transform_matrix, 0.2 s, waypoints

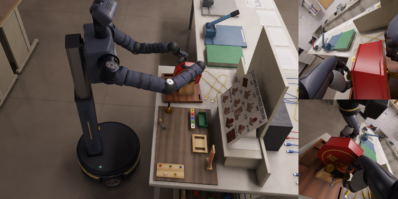R 647 -14 177, 0 0 -100, 29 96 0, 12, tips 15 27 125, 15 64 126, 7 43 74, -10 40 66, -21 39 59. L 610 144 177, 0 0 -100, -87 -50 0, 11, tips 15 -27 125, 16 -63 126, 6 -44 74, -10 -40 66, -22 -39 59. Base. Camera 45 -1425 1535, 14 67 -73, 98 -18 2
right matrix: -0.956 0.292 -0.002 0.647 0.292 0.956 -0.005 -0.014 0.000 -0.005 -1.000 0.177; gripper: 0.012; thumb: 0.015 0.027 0.125; index: 0.015 0.064 0.126; middle: 0.007 0.043 0.074; ring: -0.010 0.040 0.066; little: -0.021 0.039 0.059
left matrix: 0.498 -0.867 -0.004 0.610 -0.867 -0.498 -0.001 0.144 -0.001 0.004 -1.000 0.177; gripper: 0.011; thumb: 0.015 -0.027 0.125; index: 0.016 -0.063 0.126; middle: 0.006 -0.044 0.074; ring: -0.010 -0.040 0.066; little: -0.022 -0.039 0.059
base: 0.000 0.000 0.000

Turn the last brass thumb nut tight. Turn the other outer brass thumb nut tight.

right matrix: -0.929 0.370 -0.002 0.648 0.370 0.929 -0.004 -0.014 0.000 -0.005 -1.000 0.177; gripper: 0.000; thumb: 0.016 0.040 0.121; index: 0.017 0.052 0.122; middle: 0.007 0.043 0.071; ring: -0.010 0.040 0.063; little: -0.021 0.039 0.057
left matrix: 0.429 -0.903 -0.005 0.610 -0.903 -0.429 -0.001 0.144 -0.001 0.004 -1.000 0.177; gripper: 0.000; thumb: 0.016 -0.041 0.121; index: 0.018 -0.049 0.121; middle: 0.006 -0.044 0.071; ring: -0.010 -0.040 0.064; little: -0.021 -0.039 0.056
